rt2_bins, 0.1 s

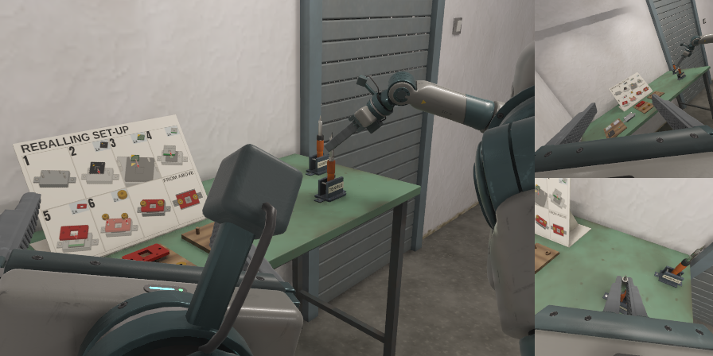R 617 -538 959, 74 2 -67, 3 -100 0, 12. L 338 445 1171, 78 -62 -7, -61 -73 -30, 128. Base. Camera 86 655 1316, 50 -80 -33, -85 -53 -2

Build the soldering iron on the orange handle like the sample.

0 128 128 127 128 128 128 255 128 128 128 128 128 128 0 128 128 128
